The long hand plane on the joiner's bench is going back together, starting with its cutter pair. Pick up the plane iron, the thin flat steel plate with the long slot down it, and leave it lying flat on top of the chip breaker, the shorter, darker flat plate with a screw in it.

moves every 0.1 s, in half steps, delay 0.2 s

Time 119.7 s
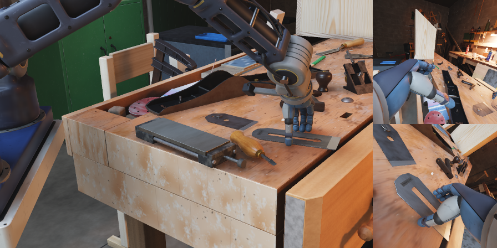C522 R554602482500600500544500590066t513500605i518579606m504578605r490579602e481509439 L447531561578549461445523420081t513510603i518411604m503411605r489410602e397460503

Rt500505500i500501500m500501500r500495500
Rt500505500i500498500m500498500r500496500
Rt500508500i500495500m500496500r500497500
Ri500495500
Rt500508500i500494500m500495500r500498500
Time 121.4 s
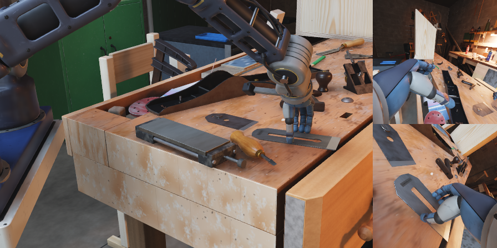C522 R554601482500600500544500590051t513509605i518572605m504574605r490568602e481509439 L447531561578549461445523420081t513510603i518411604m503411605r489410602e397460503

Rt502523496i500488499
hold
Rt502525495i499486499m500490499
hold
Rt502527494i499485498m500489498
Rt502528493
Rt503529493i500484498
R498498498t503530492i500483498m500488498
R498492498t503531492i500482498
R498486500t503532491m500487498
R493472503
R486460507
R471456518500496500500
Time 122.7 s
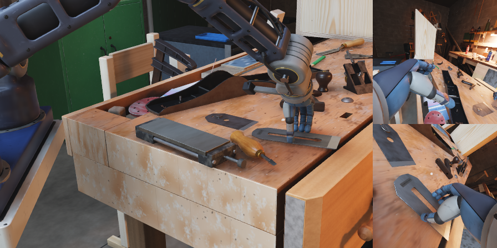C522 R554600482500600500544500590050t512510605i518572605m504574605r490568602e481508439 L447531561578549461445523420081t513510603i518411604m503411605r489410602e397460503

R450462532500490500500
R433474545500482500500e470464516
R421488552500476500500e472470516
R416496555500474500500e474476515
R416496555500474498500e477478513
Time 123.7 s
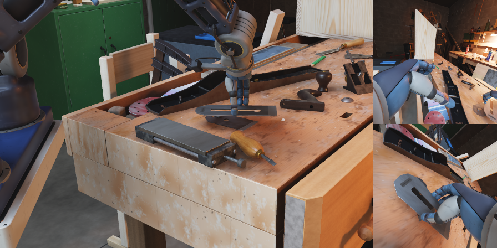C522 R522591504501600501515499599050t512511605i518572606m504575605r490568602e468493445 L447531561578549461445523420081t513510603i518411604m503411605r489410602e397461503

R438514540500492500500
R455524529
R474526517
R488520508
R496508501
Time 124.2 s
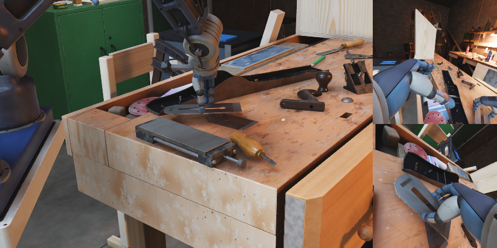C522 R504595516501600501504499600050t512511605i518572606m504575605r490568602e464491449 L447531561578549461445523420081t513510603i518411604m503411605r489410602e397461503

hold
R498496498
hold
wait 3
R498498498502500498500
R500500498502502498500
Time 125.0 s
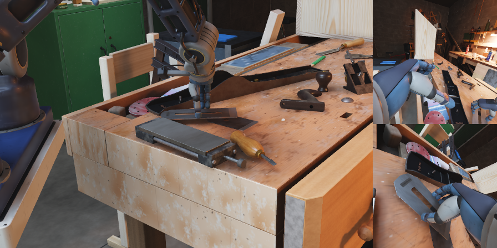C522 R502598517501600501504499600050t512511605i518572606m504575605r490568602e466493450 L447531561578549461445523420081t513510603i518411604m503411605r489410602e397461503

R500502498
R498504500
R498506500
R498506500
R498504500
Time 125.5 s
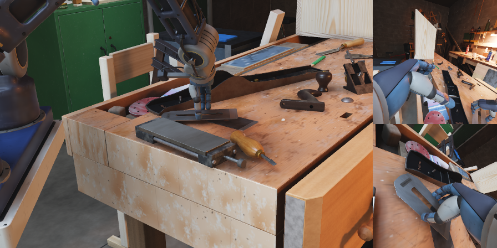C522 R503599517501600502505498600050t512511605i518572606m504575605r490568602e467494449 L447531561578549461445523420081t513510603i518411604m503411605r489410602e397461503

R498504500
hold
hold
R498498498
hold
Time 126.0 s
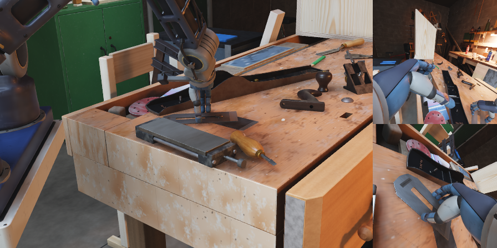C522 R503601517501600502505498600050t512511605i518572606m504575605r490568602e468495448 L447531561578549461445523420081t513510603i518411604m503411605r489410602e397461503

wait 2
R506498499
R515498499
R525498497
R535498497
R539498498500506500500e503514515
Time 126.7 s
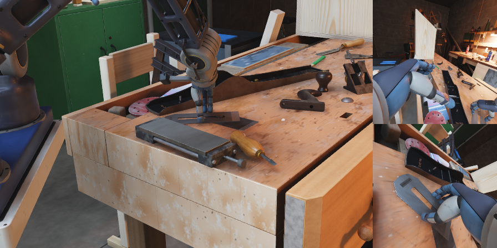C522 R504601517501600502505498600050t512511605i518572606m504575605r490568602e468495449 L447531561578549461445523420081t513510603i518411604m503411605r489410602e397461503

R537498498500514500500
R529500498500520500500
R521500496500526498500
R509500498500530498500
R502500498500532500500
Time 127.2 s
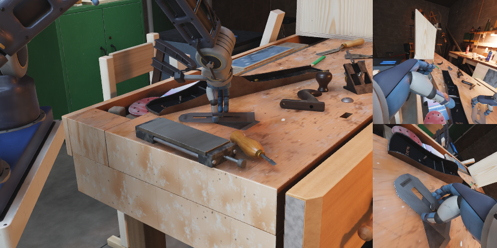C522 R514601517501600501514499599050t512511605i518572606m504575605r490568602e469498452 L447531561578549461445523420081t513510603i518411604m503411605r489410602e397461503

R498498500502530500500
R498498500502530498500
R498500500500530500500
R496500499500530500500
R496500499500530500500
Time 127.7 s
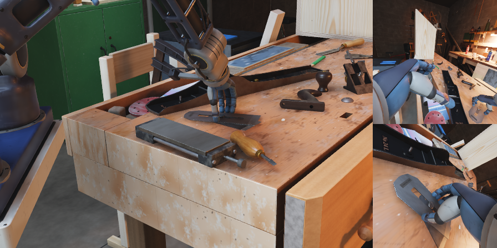C522 R516601517502600502541498591050t511511604i518572606m504575605r490568602e469496449 L447531561578549461445523420081t513510603i518411604m503411605r489410602e397461503

R498500498500530500500e534520456
R498500500500524500500
R500500500500516500500
R498498500500508500500
hold
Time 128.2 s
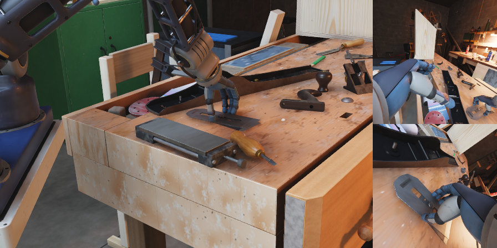C522 R515601517502600500564498577050t511511604i518572606m504575605r490568602e474499441 L447531561578549461445523420081t513510603i518411604m503411605r489410602e397460503

hold
Rt504531492i499481498
Rt503521497i499488500m499491499r500504500
Rt502500502i499502501m499502500r500511500
Rt502487501i499509500m499509500r500514500
Rt502482499i500511499m499510499r500512500
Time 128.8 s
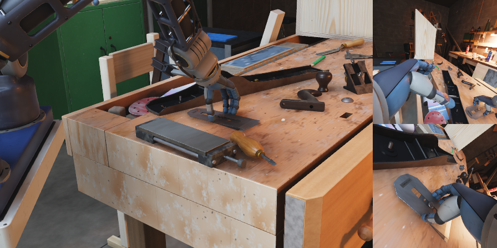C522 R515601517502600500566498575050t511511605i518572606m504575606r490570602e474499441 L447531561578549461445523420081t513510603i518411604m503411605r489410602e397460503

Rt502479497i500512498r500508500
Rt501487497i500506499
Rt500497499m500501500
R498494500
R498478500500500498500t499503501
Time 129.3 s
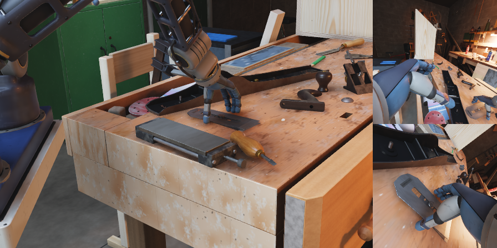C522 R515601517502600500566499575081t513491603i518585605m503585605r490585603e474499441 L447531561578549461445523420081t513510603i518411604m503411605r489410602e397461503

R496456499501500496500
R486432499500500484500m500499500e470456485
R471416500499500469500e464450478
R457412501498500463500e455446480
R446416503498500463500e449446491
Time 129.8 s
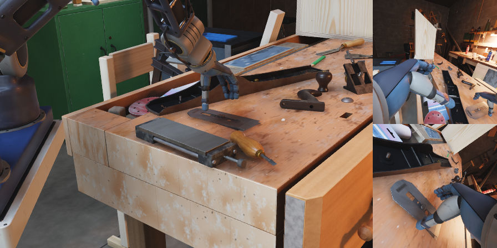C522 R514590517511599500566493575079t512494604i518585605m503585605r490585603e470493440 L447531561578549461445523420081t513510603i518411604m503411605r489410602e397461503

R449428501499500467500
R457444501500500473500
R475470501499500485500
R490488500
R498498500
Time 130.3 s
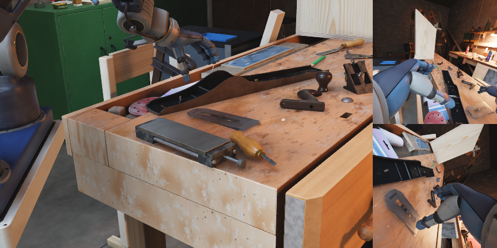C522 R503571517539592499561474575078t512494604i518585605m503584605r490585603e458480437 L447531561578549461445523420081t513510603i518411604m503411605r489410602e397461503

hold
hold
hold
hold
hold
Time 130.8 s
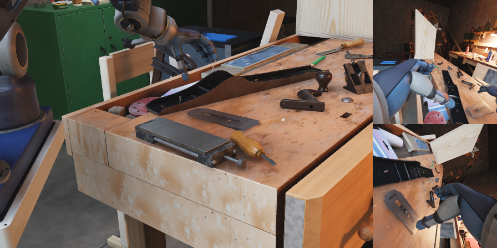C522 R503571517539592499561474575078t512494604i518585605m503584605r490585603e457479438 L447531561578549461445523420081t513510603i518411604m503411605r489410602e397461503

hold
hold
hold
hold
hold
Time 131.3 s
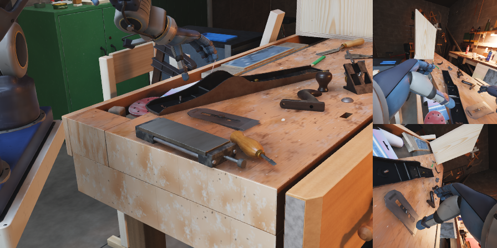C522 R503571517539592499561475575078t512494604i518585605m503584605r490585603e457479438 L447531561578549461445523420081t513510603i518411604m503411605r489410602e397461503

done
